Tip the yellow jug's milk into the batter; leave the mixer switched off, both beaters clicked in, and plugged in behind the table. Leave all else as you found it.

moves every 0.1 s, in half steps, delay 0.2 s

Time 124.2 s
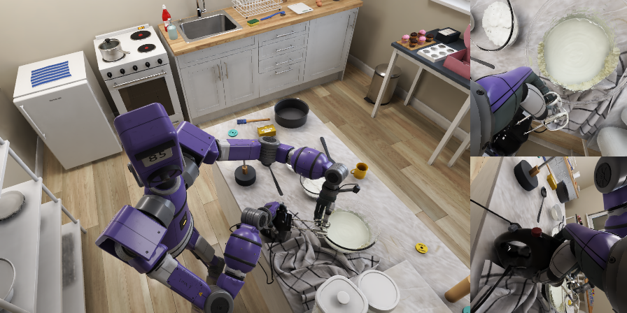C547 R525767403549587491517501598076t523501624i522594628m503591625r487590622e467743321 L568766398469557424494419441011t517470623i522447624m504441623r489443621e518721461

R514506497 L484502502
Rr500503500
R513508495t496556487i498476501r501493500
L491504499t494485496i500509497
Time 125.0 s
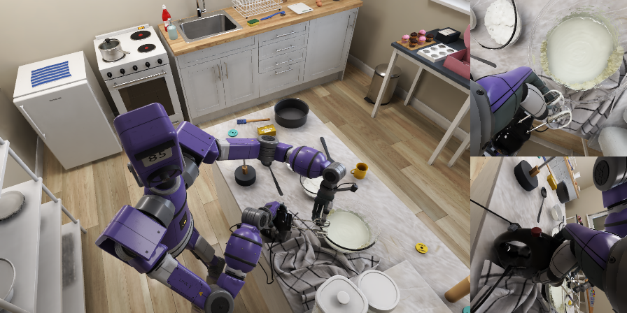C547 R525767403549587491517501598076t522501625i522594628m504591625r488591622e467743321 L566766399470558424495419441011t517469623i521446625m504441622r488443621e517721463

R523506493r500494500 L486504502
R524506490 L486504502501498502500t500482494r500501500
Ri497476501r500496500 L486506502
Ri497476501r500504500
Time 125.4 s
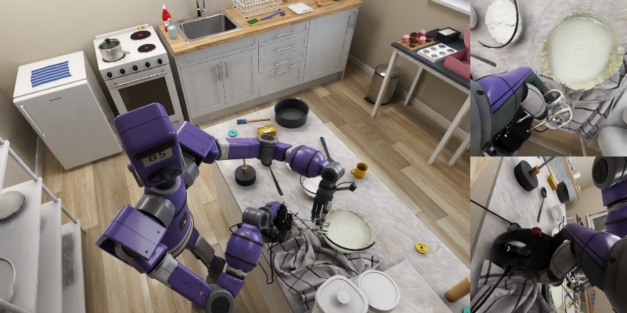C547 R526767403548587491517501599076t522501625i523594628m504591625r487590622e467743321 L566766400472558423495419441010t516470623i522446625m505443621r488444621e516722465

hold
L488506498
Rr500493500
R522508491 L487506499
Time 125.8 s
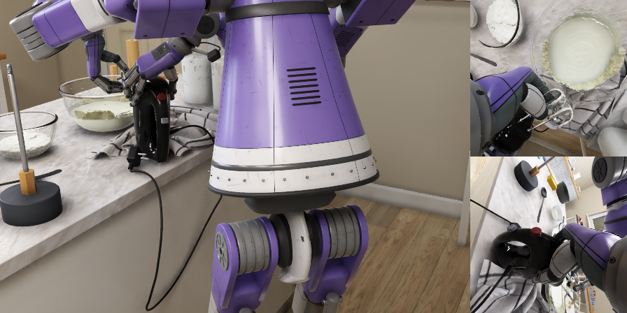C521 R450587575478587544411501454076t522501625i523594628m504592625r487594622e552563579 L429586610578558524550419531010t517469623i522445625m505443621r488443621e407542531

R493508525r500495500 L510506486
R493508527r500504500 L510506484496498499500
R492508529 L513506483
hold
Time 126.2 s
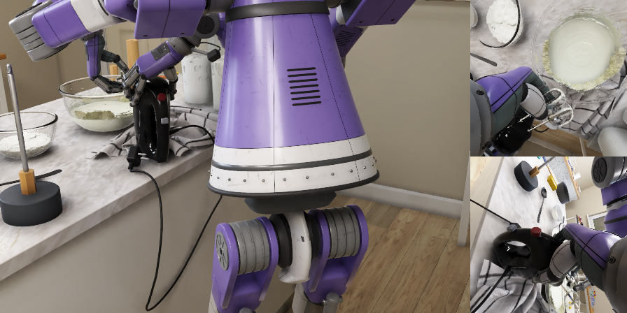C521 R450587576478587544411501454076t523501625i523594628m505591625r487591622e551563579 L429586609578558524550419532010t517469623i522445625m505443621r488443621e407542530

R493508525r501494500
R493508525
hold
Ri497476501r500504500
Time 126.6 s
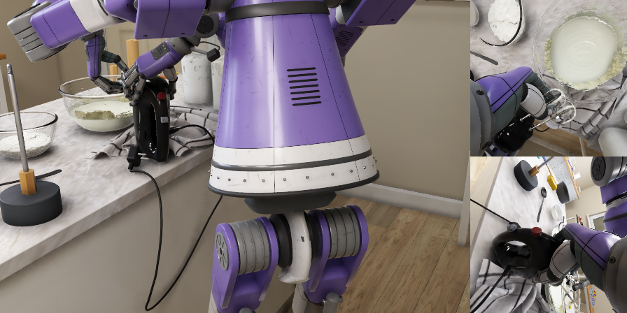C521 R450587576478587544411501454076t523501625i523594628m505591625r488590622e551563579 L430586608578558524550419532010t517469623i522445625m505443621r488443621e406542529

L509506488
hold
R497508520i497476501r500494500 L508506492
R498508514 L507506498
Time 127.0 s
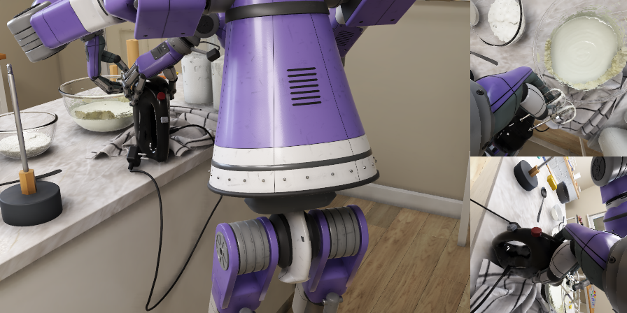C521 R450587576478587544411501454076t523501625i523594628m505592625r488594622e551563579 L430586608578558525550419532010t517469623i522445625m505443621r488443621e406542529

R500508508 L506506502498502499500
R503508503r500503500 L503504505
R505508497499502502500 L502504509
R506506493i499476501r500501500 L499504510500500500500
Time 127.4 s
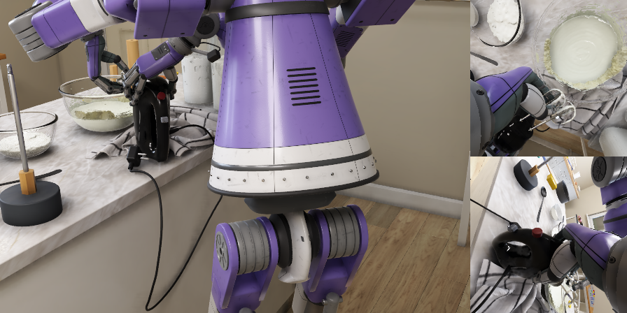C521 R451587576478587545411501455076t520502625i521594628m504592626r487591622e552563578 L430586609578558523550419532009t516469623i522445625m505443621r488443621e407542530

R504506493r500494500
hold
Rt504555486r500496500 Lt504484495m500499501r500503499
Rr500501500
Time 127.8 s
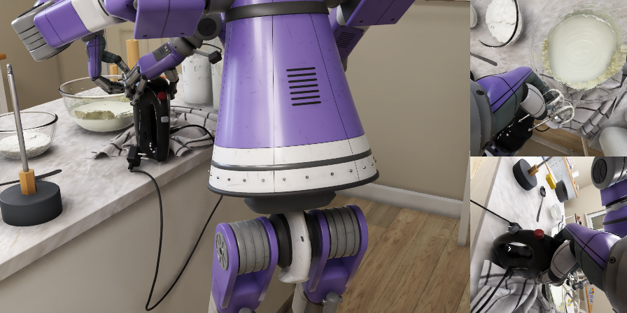C521 R451587575478587545410500456076t517502625i520594627m503592626r487592622e552564578 L430586609579557522550419532009t514468623i521446625m504442622r488442621e408542532

Lt504488497i499509497r500502499
Rr500499500 L500502500t501496499i500503499m500499500r500501500
Rt505555486r500494500 L501500496t500501500i500499500r500499500
L501500496i500498500m500498500r500498500
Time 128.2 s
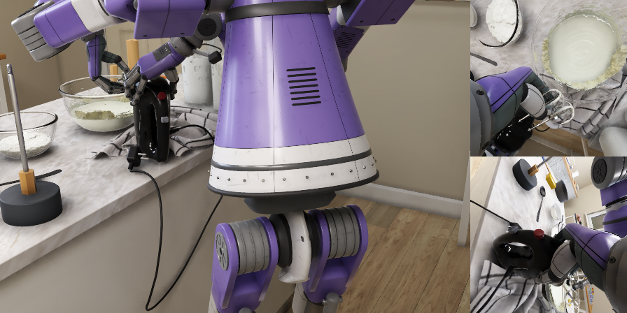C521 R451587575478587545410500456076t518502625i520594627m503592626r487593622e552564578 L430586609579558522550419532009t515469623i521446625m504442622r487442621e407542531

Rr499500500 Lt499502500i500497500m500497500r501497500
Rt505555486r499503500 L498500499t500502500i500496501m500496501r501497500
Lt500506500i500490501m500493501r500493500
Rr501496500 L498498501t500514501i500476501m500485503r500486500
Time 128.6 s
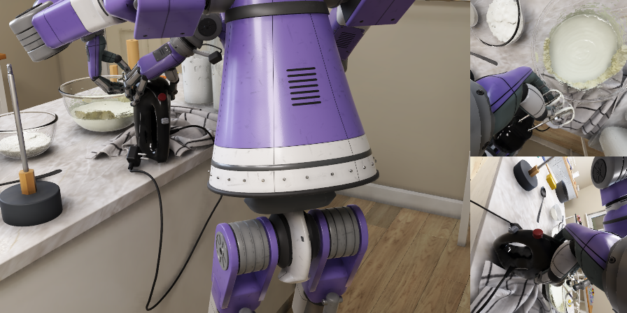C521 R451587575478587545411500455076t518502625i521594627m503592626r486593622e553564578 L430586609578558523550419532013t514470623i521445624m504440622r488439621e407542530

Rr502493500 L496498501t501519502i500472500m500480503r500485500
L496498501t501517501i500476499m500488502
Rt505555486m501486498r500503500 L496498499t501509501i500489500m500497501r500496500
L494500498t500498500
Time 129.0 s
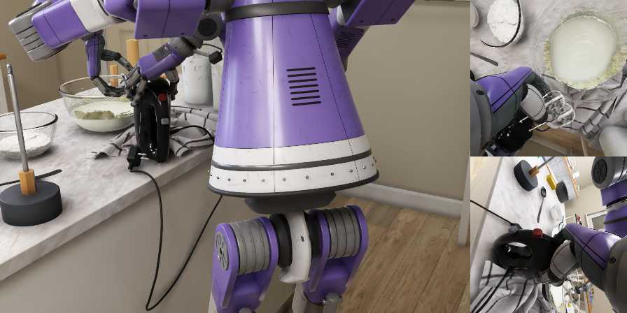C521 R451587575478586545411500455076t519502625i521594628m503592626r487591622e553564578 L430585609579558523550419532048t515487624i521426624m504422625r488424621e407542530

L492500498t500493500i500493501
Rr501493500 L492498498
L492496498i501494501
Rr500496500 L494498498
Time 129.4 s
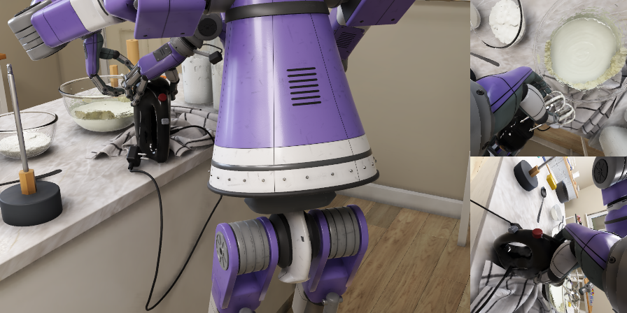C521 R451587575478586545411500455076t519502625i521594627m503592625r487593622e553564578 L429584608578558523550419532046t515484624i520422625m504423625r488423621e406541530

Rr500504500
Li501498501
Rr500501500
R500500500500500500500r500493500 Li500499501
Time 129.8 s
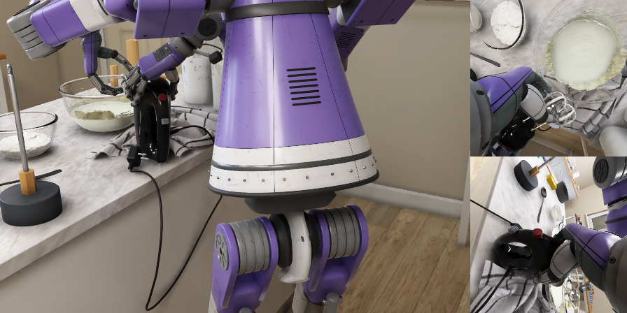C521 R451587575478586545411500455076t520502625i521594627m503592625r488594622e553564578 L428584608578558523550419532046t515483624i521421625m504424625r488423621e406541530

Li500499500
Rr500498500 Li500499500
Rr500504500 Li501500500
Rt503548490i500480501m501488499r500503500 L500500500t500502500i501498500m500498500r500497500
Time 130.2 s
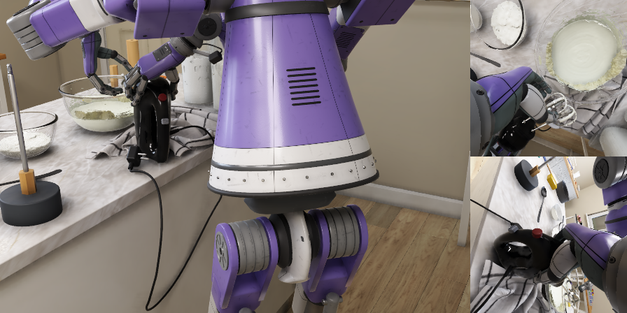C521 R451587575478586545411501455076t521502625i521594628m503592625r488591622e552564578 L428584608578558523550420532045t515483624i521422626m504424625r488423621e406541530

R500502500t501521500i500492502m500495500r500501500 L492492500t500503500i500497500m500497500
R501504498t500499500i500501500m500501500r500498500 L480482497
Rt500499500r500499500 L468468498i500499499
R501504498498500499500t501499500i500502500m500502500r500501500 L461460498i500501499
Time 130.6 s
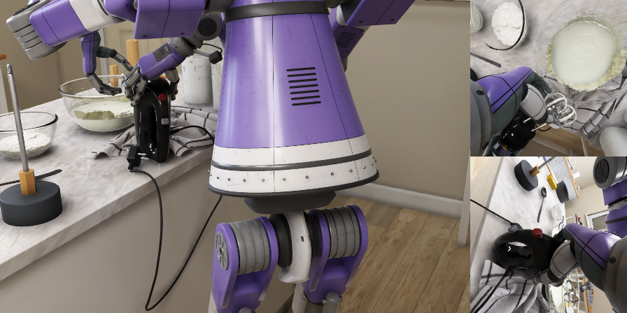C521 R451587575478586545411501455078t520500625i521594628m503593625r487593622e553564578 L426582608578558523550419532050t515485624i521419626m504421625r488421621e406540530

Rt501499500m500502500r500502500 L465462493496500499500
Rt501496500i500501500m500505500r500505500 L467470483492500500500
R502500501t498488498i500506498m501510500r500510500 L473484468484500500500
R502498501t496489498i500509497m501511500r500509500 L479496453478500498500e490484491
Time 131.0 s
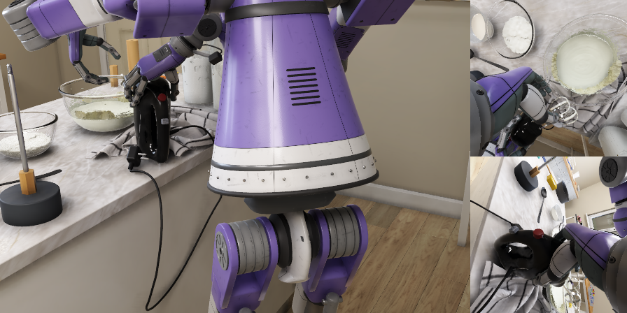C521 R451588574478587545411500455083t521498624i521596627m503596625r487595622e553564578 L418575606579558521550420534050t515486624i521420625m504421625r488421621e404536530

R504484493t496493499i500510497m501507500r500508500 L482504443473498499500e486480484
R508466486t497498500i500509497r500505500 L482506442473498499500e484474483
R513448474i500503499 L482506442473500499500e485474486
R518438472499500502500t499501500i500499500 L482508442472500497500e487476486
